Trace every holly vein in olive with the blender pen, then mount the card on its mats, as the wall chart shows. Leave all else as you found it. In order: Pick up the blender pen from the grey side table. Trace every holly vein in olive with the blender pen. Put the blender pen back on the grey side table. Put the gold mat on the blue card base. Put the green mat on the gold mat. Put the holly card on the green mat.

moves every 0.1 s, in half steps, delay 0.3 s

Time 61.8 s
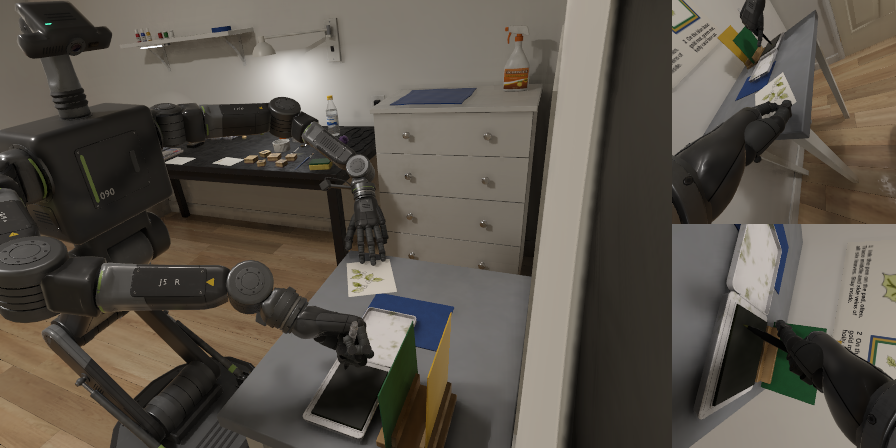C527 R498624361532565431590502544000t564596580i523546556m505544552r487542547l471544553e386571374 L506644491499599488494512599027t560407583i532373611m506357612r479370611l470449600e456566566

hold
hold
Li500503502m500505504
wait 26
L494510505505504502500r500504503
L494510505505510502500i499502501m500504503r500504502
L491508505505520502500m500503502r500503502l500499500
L487508497507528501500r501503502
L487508482507532501500
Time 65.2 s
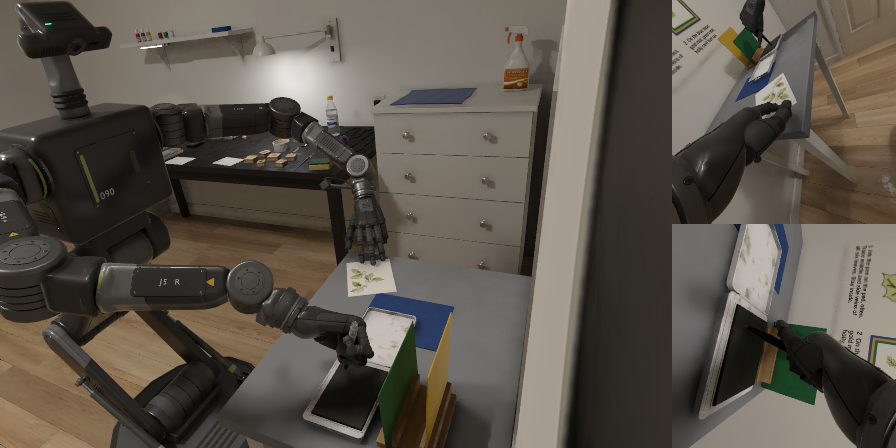C527 R498624361532565431590502544000t564596580i523546556m505544552r487542547l471544553e386571374 L506644491499599487496513599026t559407583i531373612m505358613r479372612l470449600e456566566

L486510464507532501500
L485510449505526502500m501503503
L481510440507522501500
L475510437507516501500
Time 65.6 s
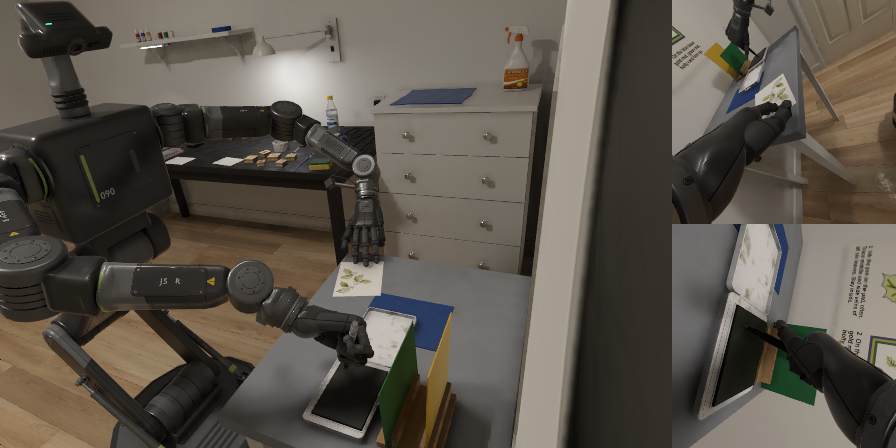C527 R498624361532565431590502544000t564596580i523546556m505544552r487542547l471544553e386571374 L505644489498599488513513598026t559407583i531374612m505358613r478372612l470449600e457568563

L468510438m501503502
L465510439t501500501
L463510440
L464510442506500499500
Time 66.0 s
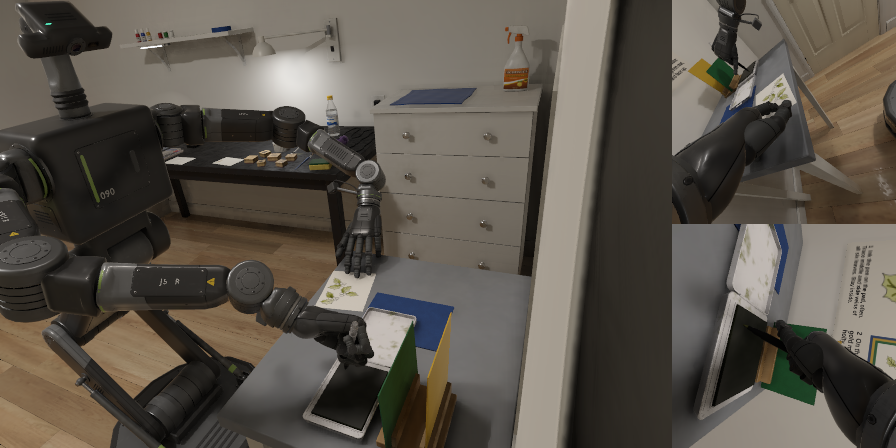C527 R498624361532565431590502544000t564596580i523546556m505544552r487542547l471544553e386571374 L502644477496599488525513596026t559407583i531374612m505358614r479372612l470449600e460571553

L463510440e510492462
L465510439507498501500e507490461
L465510439
L463510440508498498500i500502501
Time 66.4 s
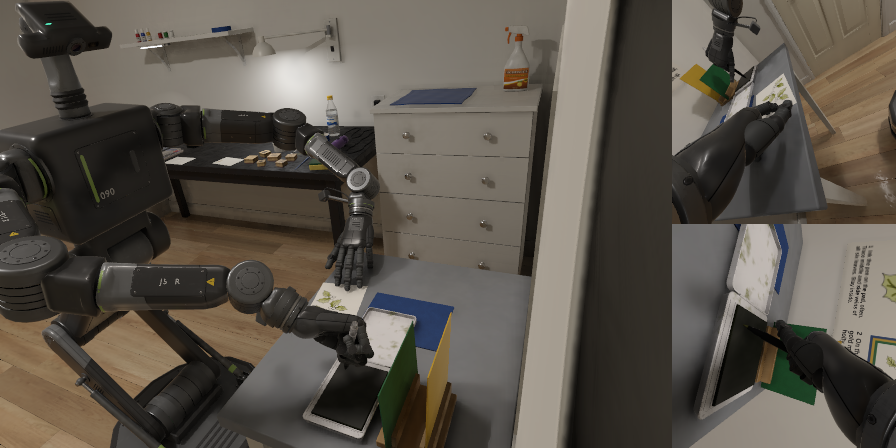C527 R498624361532565431590502544000t564596580i523546556m505544552r487542547l471544553e386571374 L496644466496599487525513596026t561407584i531374612m505358613r479372612l470449600e461571549

L463510440508498498500
L464512442507496501500
L465512444507494501500i500503502e505490453
L469512455
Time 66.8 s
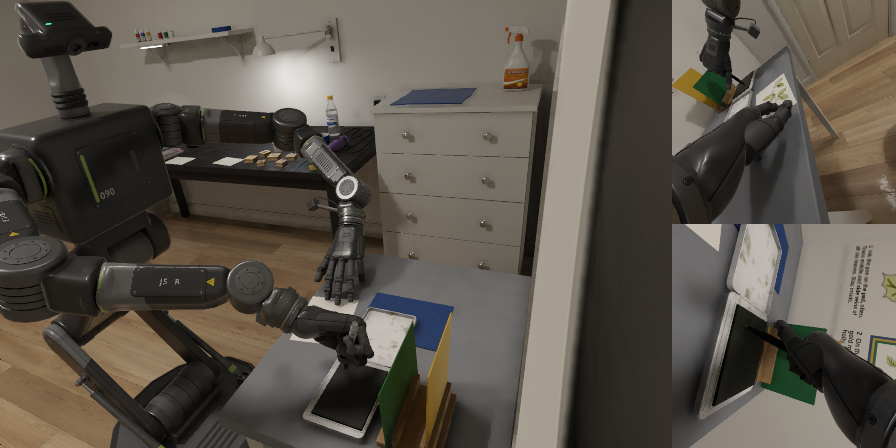C527 R498624361532565431590502544000t564596580i523546556m505544552r487542547l471544553e386571374 L490644454496599488523513596026t561407584i532374612m505358613r479372612l470449600e462570543

L477510471508498498500
L486512485
L491512496507500501500
hold
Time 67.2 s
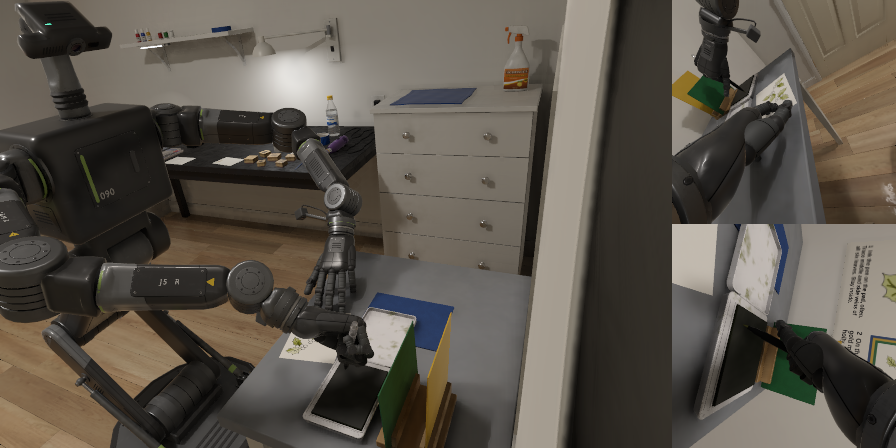C527 R498624361532565431590502544000t564596580i523546556m505544552r487542547l471544553e386572374 L485644444496599487519513597025t561407584i532374612m505358613r479372612l470449600e462569536

hold
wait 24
R497492499
R493484504
R467482523
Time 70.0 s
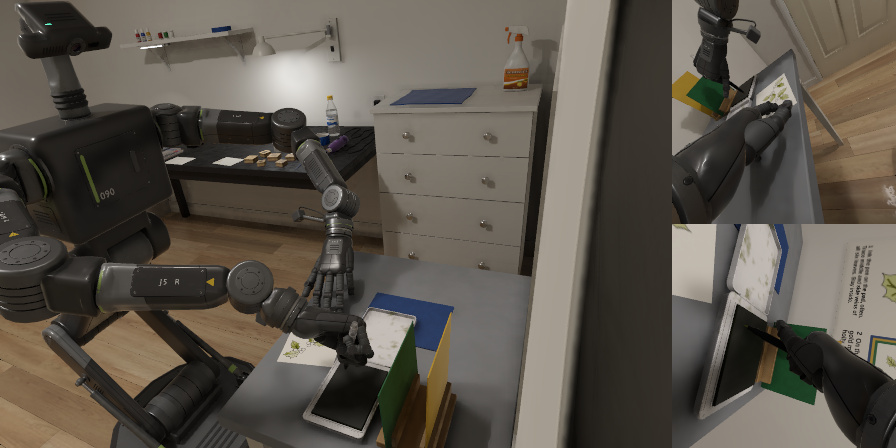C527 R498624361532565431590502544000t564596580i523546556m505544552r487542547l471544553e386571374 L484644442496599487519514597025t561407584i532374612m506359613r479372612l470449600e462569535

R438484545
R417490558 L494510501
R413498559e446506464
R419516557
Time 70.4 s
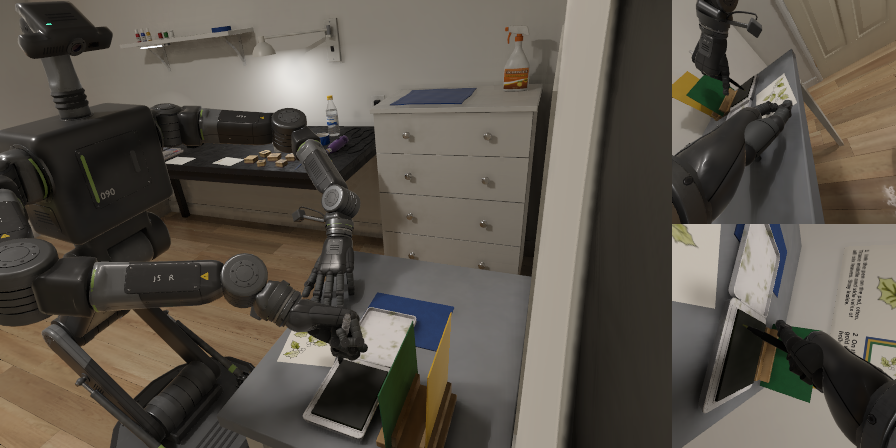C527 R494622364532565431590502544000t564596580i523546556m505544552r487542547l471544553e384571372 L484644442496599487519514597025t561407584i532374612m506359613r479372612l470449600e462569535

R430532551
R455534534l500500499
R482520513
R496508502
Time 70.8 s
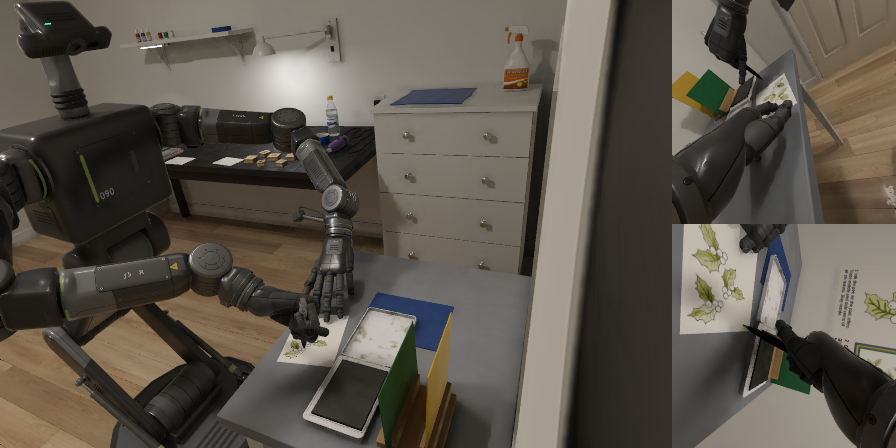C527 R477623376533564431590501544000t564596580i523546556m505544552r487542547l471544553e373573365 L484644442496599487519513597025t561407584i532375612m506359614r479372612l470449600e462569535

hold
hold
Rl500501499
hold
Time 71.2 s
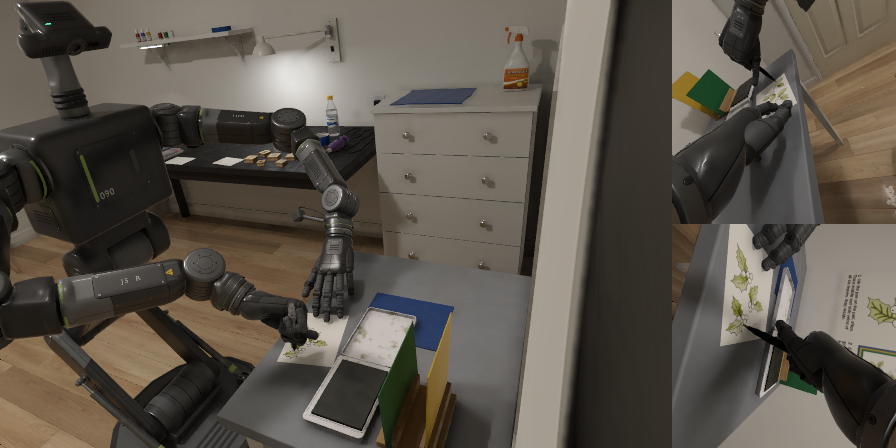C527 R474628379533565431590502544000t564596580i523546556m505544552r487542547l471543553e370576364 L484644442496599487519513597025t561407584i532375612m506359614r479372612l470449600e462569535

hold
hold
hold
hold
R500500500
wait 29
R504502498
R507504496
R505504497
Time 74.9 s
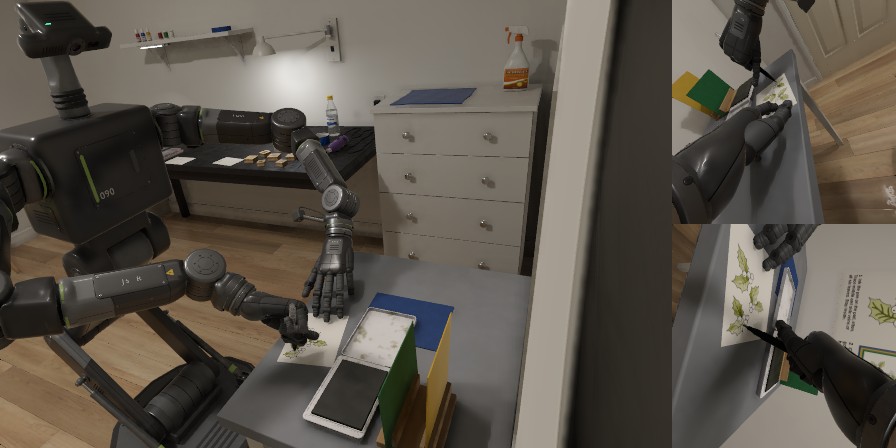C527 R474628379532565431590502544000t564596580i523546556m505544552r487542547l471544553e370576364 L484644442496599487519513597025t561407584i532375612m506359614r479372612l470449600e462569535

hold
hold
hold
hold
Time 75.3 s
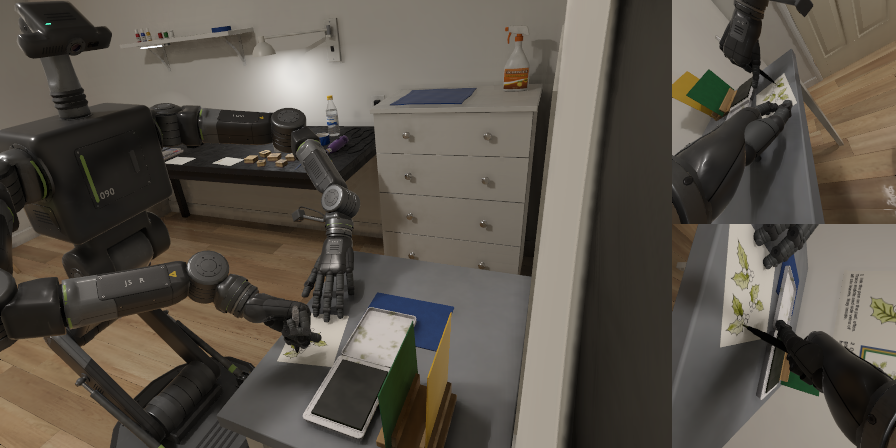C527 R475629378532565431590502544000t564596580i523546556m505544552r487542547l471544553e371577365 L484644442496599487519513597025t561407584i532375612m506359614r479372612l470449600e462569535

R498500501
hold
hold
R500500500
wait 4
R497496499
R498492501
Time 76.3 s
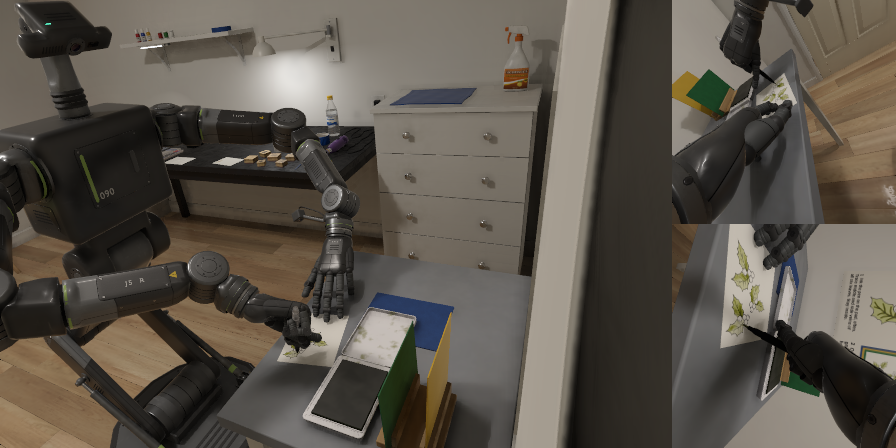C527 R475629379532565431590502544000t564596580i523546556m505544552r487542547l471544553e371577365 L484644442496599487519513597025t561407584i532375612m506359614r479372612l470449600e462569535

R502492504
R506496508
R505502506
R501506502
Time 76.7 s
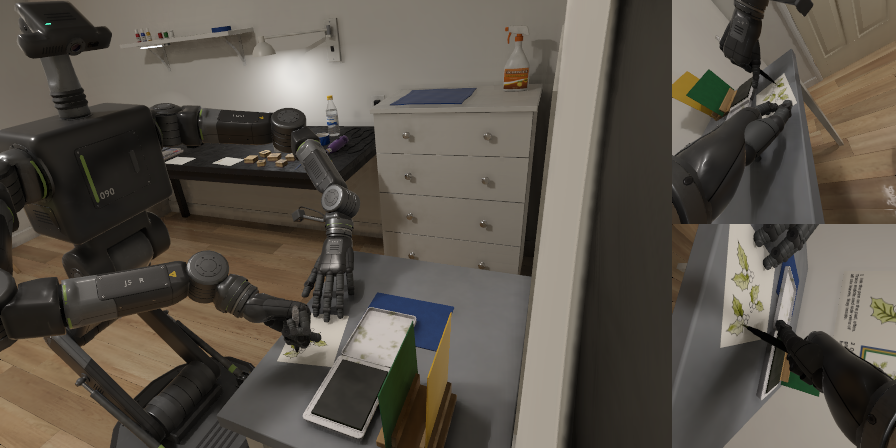C527 R475629378532565431590502544000t564596580i523546556m505544552r487542547l471544553e371577365 L484644442496599487519513597025t561407584i532375612m506359614r479372612l470449600e462569535

R493504495
R487502493
R485500492
R483500493
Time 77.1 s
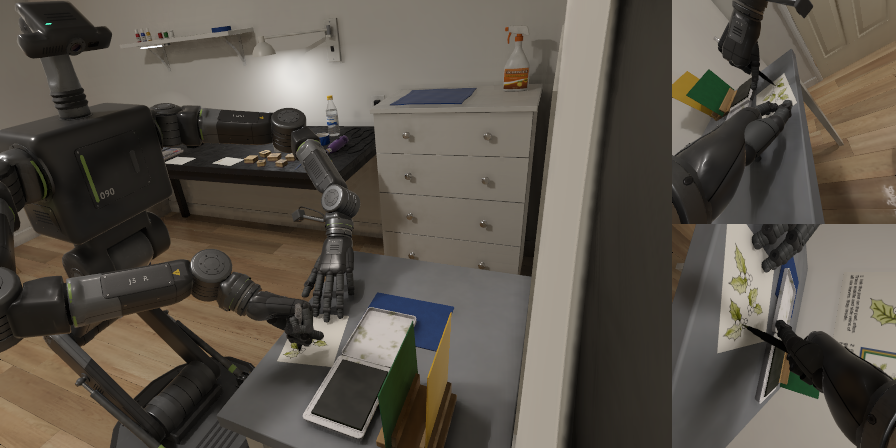C527 R476629380532565431590502544000t564596580i523546556m505544552r487542547l471544553e372577365 L484644442496599487519513597025t561407584i532375612m506359614r479372612l470449600e462569535

R482500496
R481500498
R482500500
R481500503
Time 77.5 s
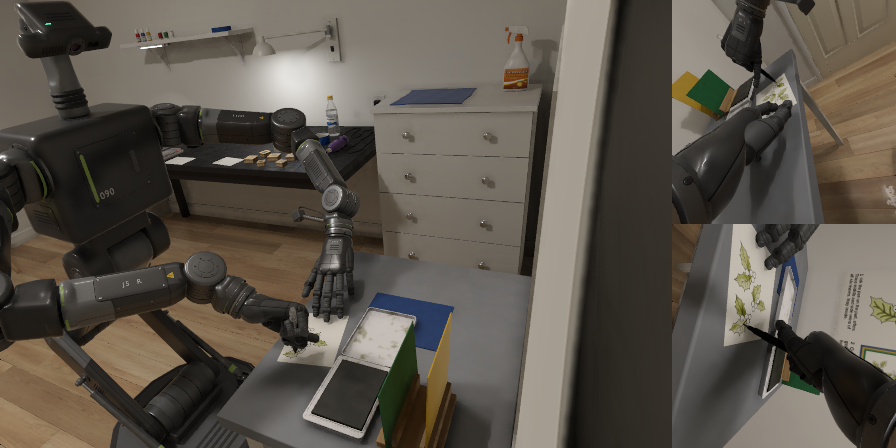C527 R474629378532565431590502544000t564596580i523546556m505544552r487542547l471544553e370577364 L484644442496599487519513597025t561407584i532375612m506359614r479372612l470449600e462569535

R485496501
R494492501
R519492502e519490506
R541494506
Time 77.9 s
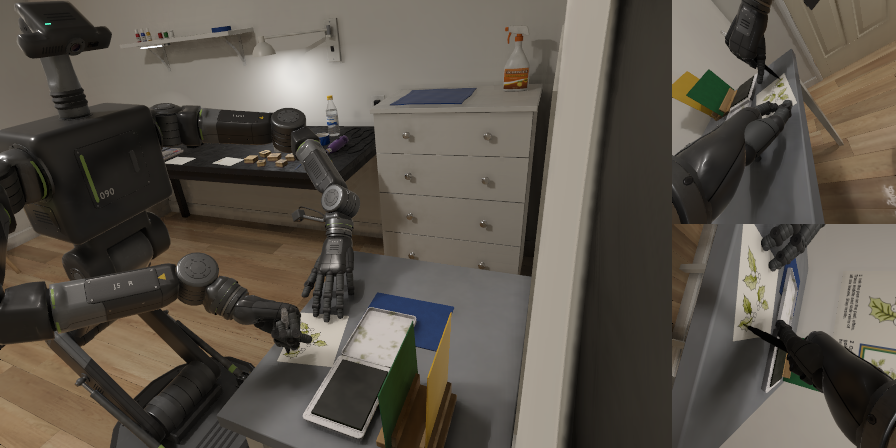C527 R470629378532565431590501544000t564596580i523546556m505544552r487542547l471544553e367577363 L484644442496599487519513597025t561407584i532375612m506359614r479372612l470449600e462569535

R536500504
R515506504
R497504504
R490500507
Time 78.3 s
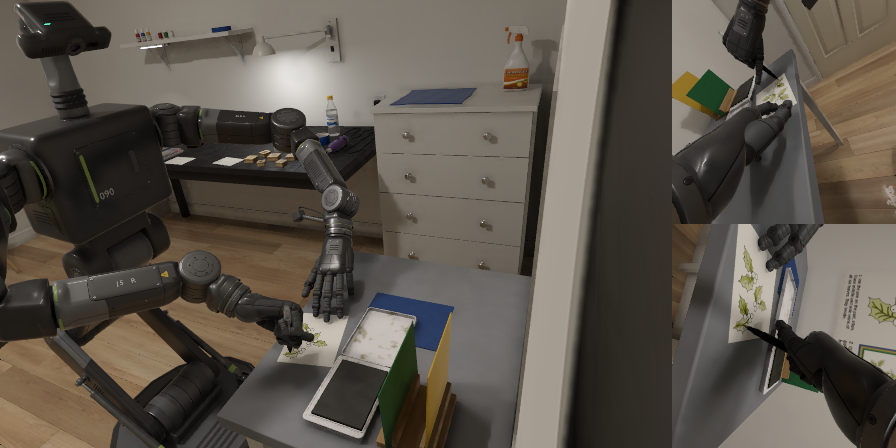C527 R473628379532565431590502544000t564596580i523546556m505544552r487542547l471544553e370576364 L484644442496599487519513597025t561407584i532375612m506359614r479372612l470449600e462569535

R489496505
R495494503
R503492496
R507496492
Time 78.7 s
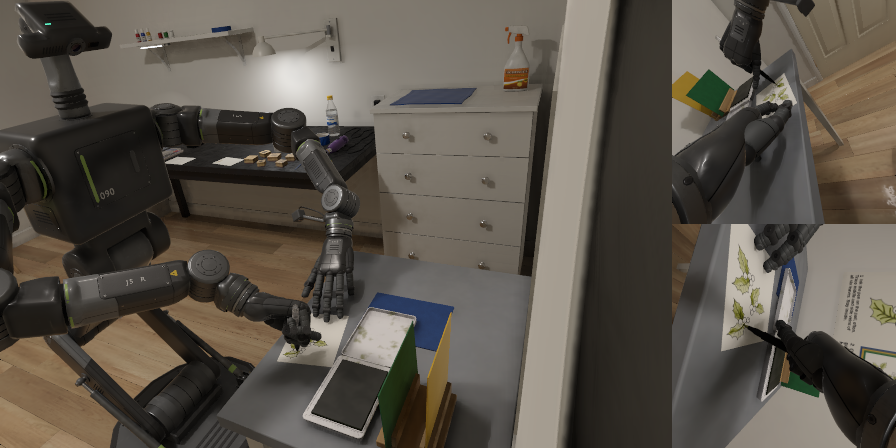C527 R475629379532565431590502544000t564596580i523546556m505544552r487542547l471544553e371577365 L484644442496599487519513597025t561407584i532375612m506359614r479372612l470449600e462569535

R505502493
R501506497
R498504492
R495500487
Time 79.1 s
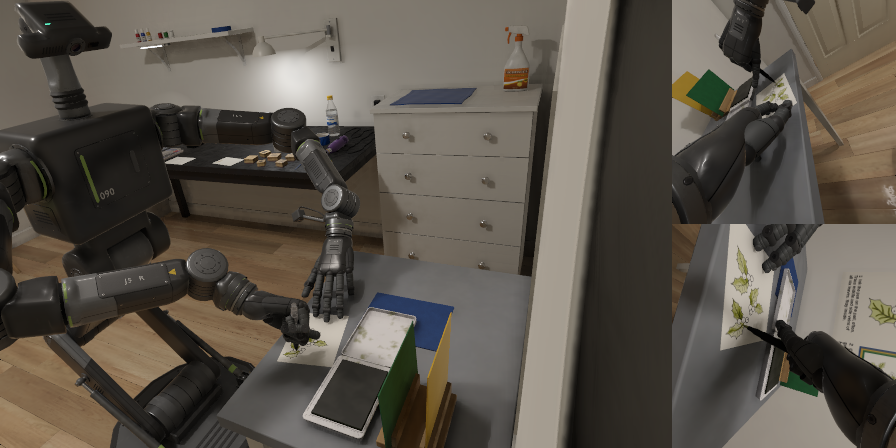C527 R475628379532565431590502544000t564596580i523546556m505544552r487542547l471544553e371576365 L484644442496599487519513597025t561407584i532375612m506359614r479372612l470449600e462569535

R495496487
R498492492
R500488496
R503484496
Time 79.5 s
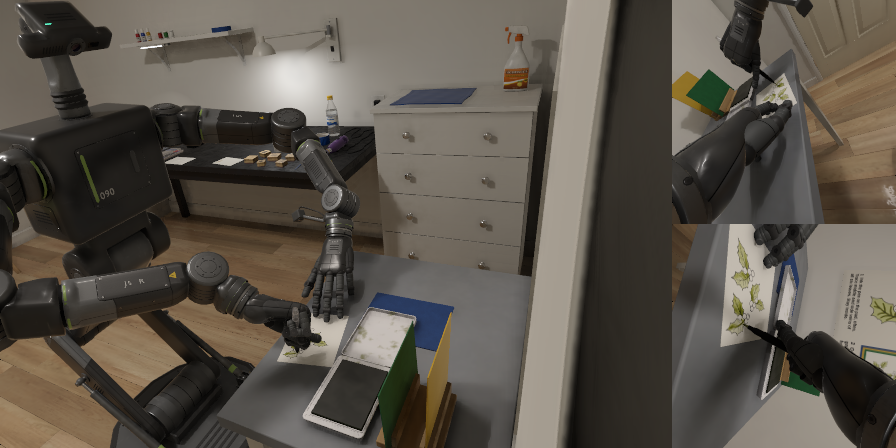C527 R475629378532565431590502544000t564596580i523546556m505544552r487542547l471544553e370577364 L484644442496599487519513597025t561407584i532375612m506359614r479372612l470449600e462569535

R523468484
R548454467
R571462455e546468519
R580484450
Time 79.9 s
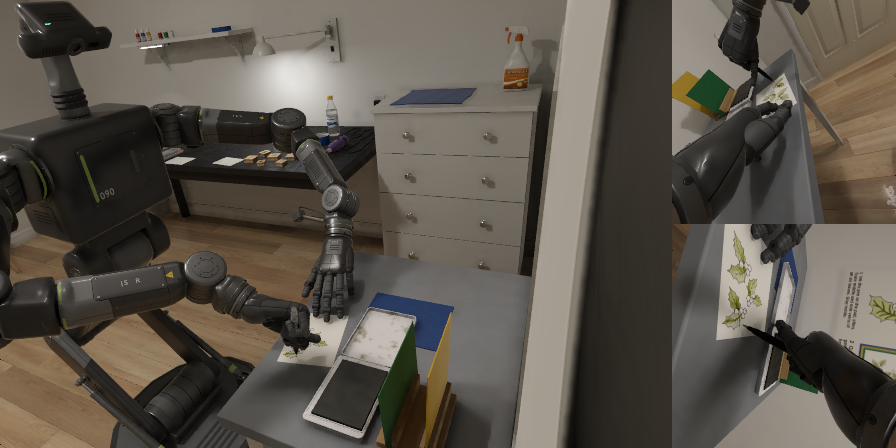C527 R475627376532565431590502544000t564596580i523546556m505544552r487542547l471544553e370576364 L484644442496599487519513597025t561407584i532375612m506359614r479372612l470449600e462569535

R581504448
R572516452
R545518469
R516514487
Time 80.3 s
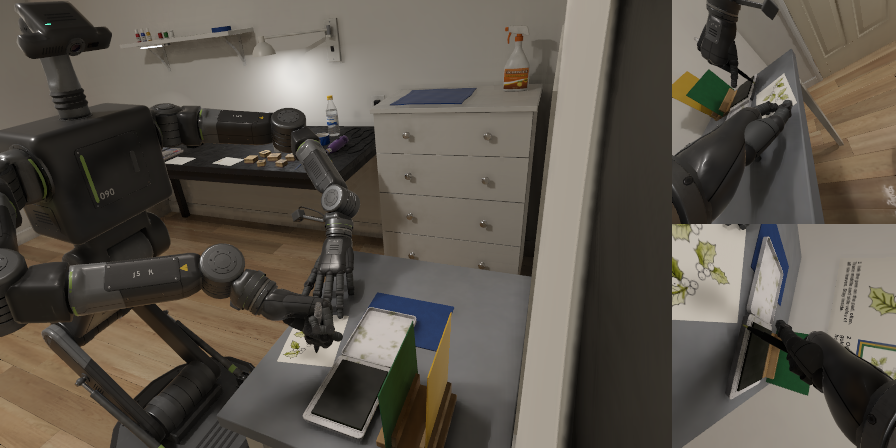C527 R488621368532565431590502544000t564596580i523546556m505544552r487542547l471544553e378571368 L484644442496599487519513597025t561407584i532375612m506359614r479372612l470449600e462569535

R499508498
hold
hold
hold
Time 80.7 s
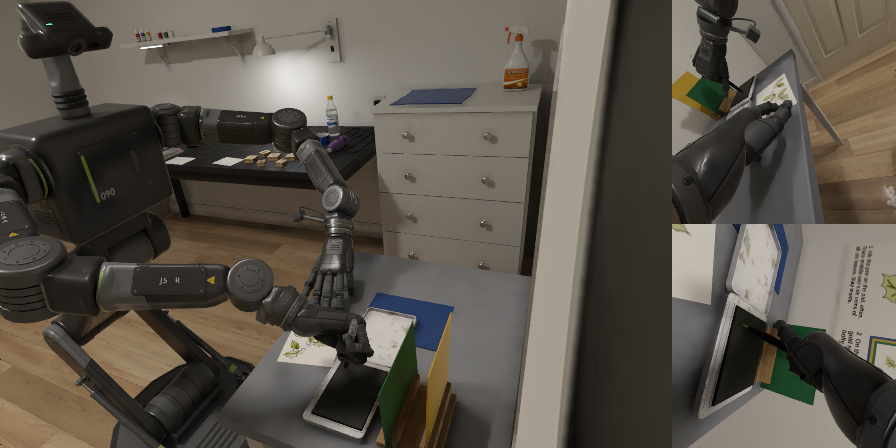C527 R498624362532565431590502544000t564596580i523546556m505544552r487542547l471544553e386572374 L484644442496599487519514597025t561407584i532375612m506359614r479372612l470449600e463569535

hold
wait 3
R498492501
R494484505
R467480523
